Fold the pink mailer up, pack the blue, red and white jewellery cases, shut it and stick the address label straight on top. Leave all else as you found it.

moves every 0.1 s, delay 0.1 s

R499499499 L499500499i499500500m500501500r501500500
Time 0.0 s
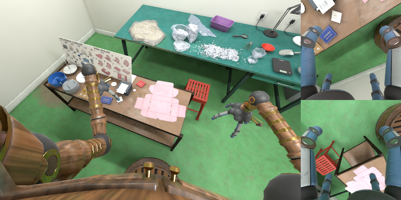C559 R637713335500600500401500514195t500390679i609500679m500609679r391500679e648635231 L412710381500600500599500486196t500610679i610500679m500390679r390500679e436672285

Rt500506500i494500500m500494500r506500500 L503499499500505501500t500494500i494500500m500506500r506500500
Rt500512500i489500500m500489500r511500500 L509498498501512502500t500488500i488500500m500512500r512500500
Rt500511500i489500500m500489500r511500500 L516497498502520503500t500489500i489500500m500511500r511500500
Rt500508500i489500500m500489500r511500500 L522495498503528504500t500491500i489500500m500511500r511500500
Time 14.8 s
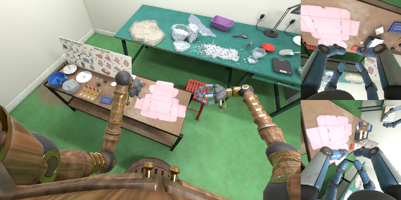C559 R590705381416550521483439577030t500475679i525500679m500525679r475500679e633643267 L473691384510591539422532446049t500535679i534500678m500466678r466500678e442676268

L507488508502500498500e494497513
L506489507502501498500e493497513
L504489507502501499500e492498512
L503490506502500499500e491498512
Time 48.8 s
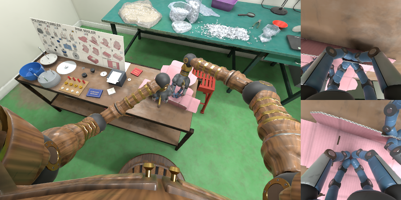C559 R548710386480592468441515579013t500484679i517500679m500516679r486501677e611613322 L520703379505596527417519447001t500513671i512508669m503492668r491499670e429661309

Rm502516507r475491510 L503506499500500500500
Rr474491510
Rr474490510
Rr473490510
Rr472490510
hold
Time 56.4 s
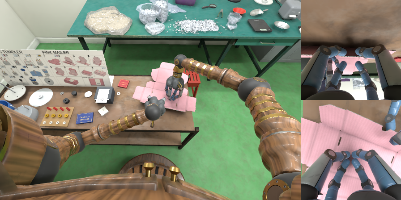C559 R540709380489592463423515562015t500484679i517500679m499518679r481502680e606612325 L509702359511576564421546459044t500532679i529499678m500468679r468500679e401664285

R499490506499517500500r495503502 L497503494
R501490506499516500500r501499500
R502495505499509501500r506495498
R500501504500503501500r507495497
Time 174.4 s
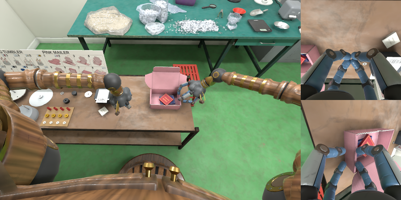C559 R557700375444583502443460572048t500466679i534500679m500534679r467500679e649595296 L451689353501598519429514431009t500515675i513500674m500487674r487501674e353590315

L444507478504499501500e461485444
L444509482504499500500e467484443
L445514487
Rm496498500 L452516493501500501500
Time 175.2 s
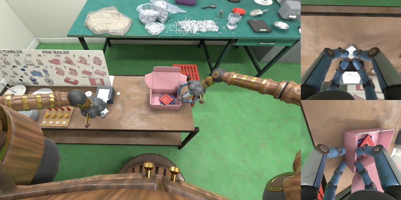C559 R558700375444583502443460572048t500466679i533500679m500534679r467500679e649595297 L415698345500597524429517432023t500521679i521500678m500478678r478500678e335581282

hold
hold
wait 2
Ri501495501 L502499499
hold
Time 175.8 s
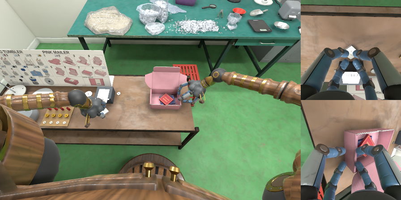C559 R558700375444583502443460572048t500466679i534500679m500534679r467500679e649595297 L415698345500597524429517431023t500521679i521500678m500478678r478500678e335581283

Rm497499500
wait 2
L501506501
L501514502
L501521503
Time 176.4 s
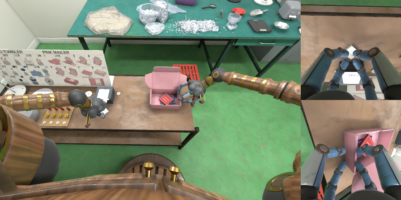C559 R558700375444583502443460572048t500466679i534500679m500534679r467500679e649595297 L416701346500597524429517431023t500521679i521500678m500478678r478500678e336583283

L500524503
L501520502e504514504
L501515500e503510503
L502508497e502507501
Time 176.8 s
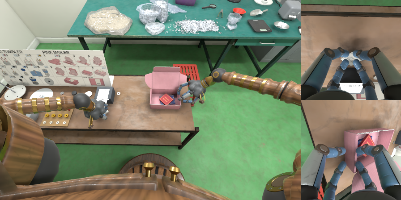C559 R558700375444583502443460572048t500466679i534500679m500534679r467500679e649595296 L416709347500597524429517431023t500521679i521500678m500478678r478500678e337590284

L503504492e501506498
L506504487r500500501e501508496
Rm496499499 L509504482m502500501e500509494
L510504479r504502500e500509494
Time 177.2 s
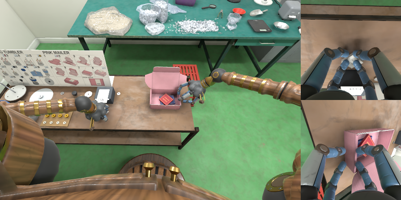C559 R558700375444583502443460572048t500466679i534500679m500534679r467500679e649595297 L417710344500597525429518432024t500521679i521500678m500478679r474497680e337592282

L510504479t500504500i504500500m500497500r502504499e500509493
L510503480t500509500i510500500m500491499r497506498e501507496
Rm496498500 L509500483t500514500i515500500m500486499r489506498
L505489491499500499500t500518501i517500501m500483501r483501500
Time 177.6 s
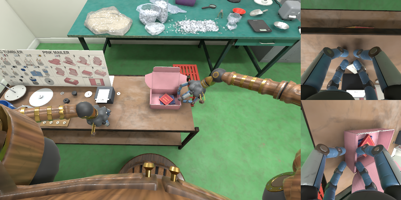C559 R558700375444583501443460572048t500466679i534500679m500534678r467500679e649595297 L421710335500597525429517432039t500530678i529500678m500471678r471501678e337595279

L502482497498500499500t500517501i516500501m500484501r483499501
L500483504495500500500t500510500
L500486508492501500500r495499500
L500488510491502500500
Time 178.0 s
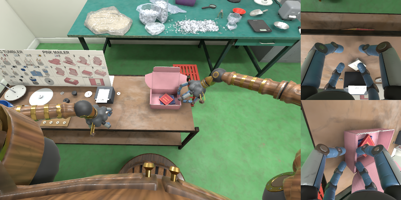C559 R558700375444583501443460572048t500466679i534500679m500534678r467500679e649595297 L422704336500598520429514431070t500545679i544500679m500456679r455501679e337588284

Rm496498501 L501489510491501500500
L500489510491501500500
L500489509491501500500
Rm496498500 L501491508493501500500
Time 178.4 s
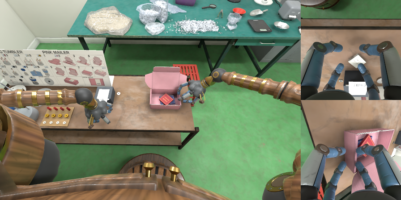C559 R558700375444583501443460572048t500466679i534500679m500534679r467500679e649595297 L422699340501600507428505431071t500546679i545500679m500455679r455500679e339579295

L501493506495501500500
hold
hold
hold
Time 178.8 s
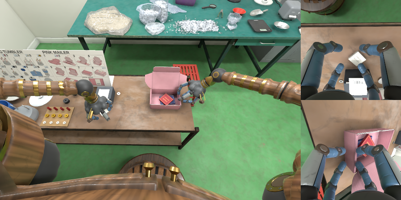C559 R558700375444583502443460572048t500466679i534500679m500534679r467500679e649595296 L422697341501600500427501431071t500546679i545500679m500455679r455500679e341577298

hold
L499500500t500505500i506500500m500494500r494500500
Rm496498499 L497501500501500500500t500511500i511500500m500489500r488500500
L495503500502499500500t500511500i512500500m500488500r488500500
L494504499502499500500
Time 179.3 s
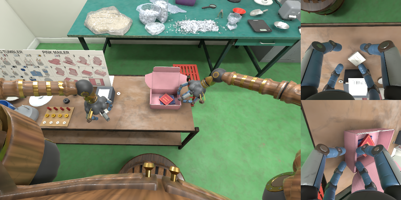C559 R558700375444583502443460572048t500466679i534500679m500534679r467500679e649595296 L420698342501600502428502431090t500555679i554500679m500446679r445500679e340577297

L492504500503499500500t500503500
L492504500503499500500
L493505500503499500500
L494506501502499500500
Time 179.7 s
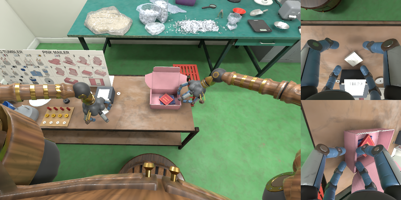C559 R558700375444583502443460572048t500466679i534500679m500534679r467500679e649595297 L417700342501600505428504430097t500558679i558500679m500442679r442500679e338578292

L495509504502499501500e501505501
L497513506e502506505
Rm496499500 L500514507
L500513507
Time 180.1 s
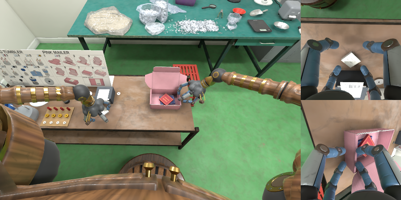C559 R558700375444583501443460572048t500466679i534500679m500534679r467500679e649595297 L415705344500600507429505430097t500558679i558500679m500442679r442500679e339581293

L500512507
L501510505
L501508503
Ri500494501 L500505501
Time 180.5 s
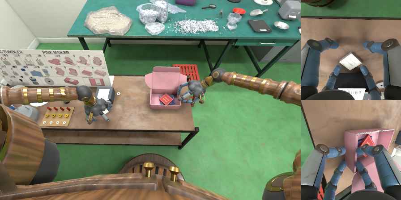C559 R558700375444583501443460572048t500466679i534500679m500534679r467500679e649595296 L415710347500600507429505430097t500558679i558500679m500442679r442500679e340585295

L500502500
hold
Rm496498500
hold
L501501499
L501501498499500500500i500499500
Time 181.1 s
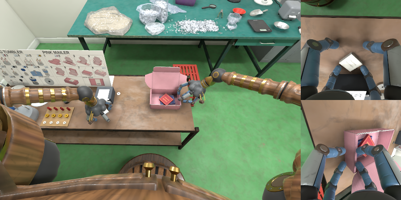C559 R558700375444583501443460572048t500466679i534500679m500534679r467500679e649595297 L415711347500600507429505430097t500558679i558501679m500442679r442500679e340585295

L500501497498500500500
L501501495497500500500
L501501492497500500500i502500500
L501501487497500500500
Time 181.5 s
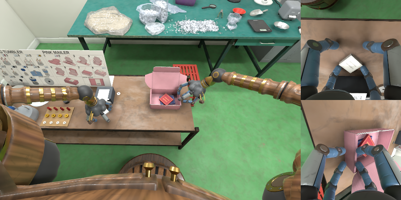C559 R558700375444583501443460572048t500466679i534500679m500534679r467500679e649595296 L415711345501600502429502429096t500558679i557499679m500442679r442500679e341585296

L500501483i502501500
L501500481499500500500
L501500480t500498500i498501500m500503500r503500500
L501500484t500495500i492500500m500506500r505500500
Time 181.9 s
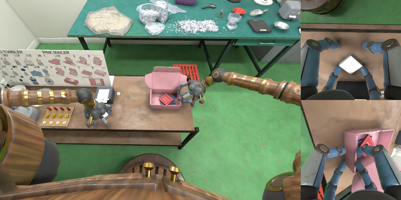C559 R558700375444583501443460572048t500466679i534500679m500534679r467500679e649595297 L416712337501600501429501430094t500557679i558500679m500443679r442500679e339585293

L500500491i490500500
L500500501t500495500i495500500m500506500r505500500
L501500508t500495500i496500500m500505500r505500500
Ri500495500 L501500511500501500500r505500500
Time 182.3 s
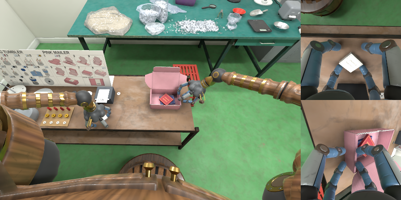C559 R558700375444583502443460572048t500466679i534500679m500534679r467500679e649595297 L416712337501600500429501429082t500551679i550500679m500450679r448500679e339585292

L501500511i495500499m500505498r504500499
L501500509t500494498i489500497m500510497r509500497
L501499506t500490497i485500496m500515496r514500496e503496509
L500499503t500501500i504500501m500496501r498500501e503497507
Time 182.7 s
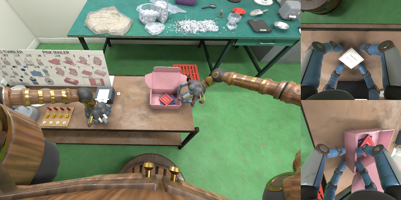C559 R558700375444583502443460572048t500466679i534500678m500534679r467500679e649595296 L416712341501600500428501430065t500544677i540500676m500460676r458500676e341584296

Lt500505502r494500503e501500502
Ri500495501 Li510500503
Lm500496501
R500500499500500500500 Lr498500500
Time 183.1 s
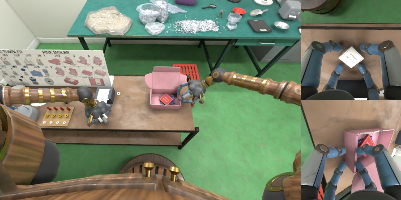C559 R558700375444583502443460572048t500466679i534500678m500534679r467500679e649595296 L416711341501600500428501430077t500549679i548500679m500452678r452500679e341584296

hold
R501501499
Ri501496501
Ri501497501
Rm498500500
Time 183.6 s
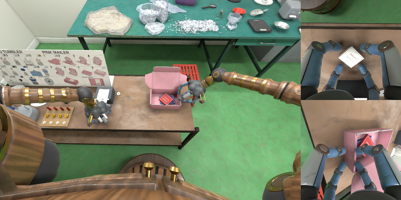C559 R557699375443582501443460572047t500466679i533499679m499533679r467500679e649595296 L416711341501600500428501430078t500549679i548500679m500451679r451500679e340584295

R501503499
R502505498500500498500i501498501 L500499500500500501500
R502506498m498500500
L500499500
Rm498499500
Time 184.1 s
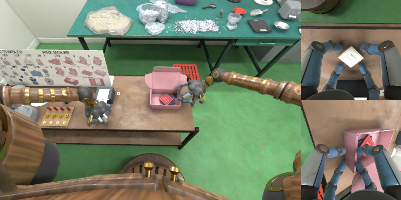C559 R558700375444583501443460572049t500466679i534501679m500535679r467500679e649595296 L415711341500600500428500430078t500549679i548500679m500451679r451500679e341584296

hold
Lt500499500i499500500r501500500
Rm497498500 L501501499500501500500i498500500m500501500
L502503499500502500500t500496499i494500499m500506499r506500499
Ri500495500 Lt500497500i497500500m500503500r503500500
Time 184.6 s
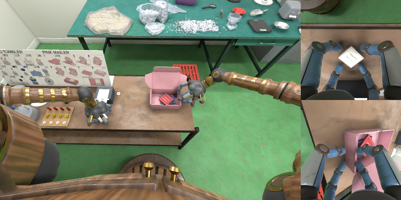C559 R558700375444583501443460572049t500466679i534501679m500535679r467500679e649595296 L416712341500600500427500431073t500546678i546500678m500454678r454500678e341584297

L501502500t500492500i492500500m500507500r507500500
Lt500489501i489500501m500510501r511500501
Ri499495500m497497499 Lt500488500i489500500m500511500r511500500
Lt500488500i488500500m500512500r512500500
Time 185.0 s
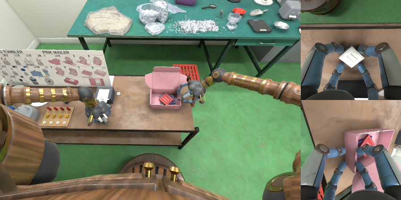C559 R558700375444583501443460572049t500466679i535501679m500534679r467500679e649595296 L416711342500600500427500431055t500536679i538500679m500462679r462500679e341584297

Lt500497499i496500499m500503499r503500499
Lt500495497i494500497m500508497r507500497
Rm496497500 Lt500491495i488500494m499513494r513500494
Lt500490495i487500494m499515493r514500493
